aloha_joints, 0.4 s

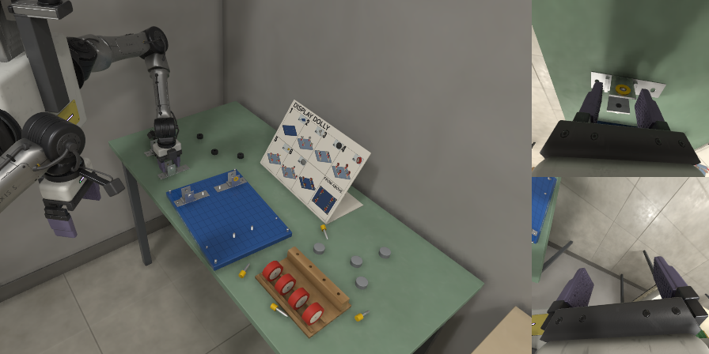R joints 97 76 -70 138 112 -106 65, 311 -323 473, 0 0 -100, 0 -100 0, 94. L joints 60 75 -120 123 41 -50 24, 238 377 43, 0 0 -100, 72 69 0, 52. Torso joints 481. Base. Camera 710 -853 1052, -5 77 -63, 99 12 6
[1.042, 1.308, -2.102, 2.154, 0.709, -0.873, 0.416, 0.55, 1.700, 1.335, -1.230, 2.412, 1.948, -1.853, 1.135, 1.00, 0.481, 0.000, 0.000, 0.000]

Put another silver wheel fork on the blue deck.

[1.054, 1.291, -2.129, 2.137, 0.699, -0.856, 0.424, 0.55, 1.697, 1.336, -1.232, 2.413, 1.945, -1.850, 1.134, 1.00, 0.482, 0.000, 0.000, 0.000]
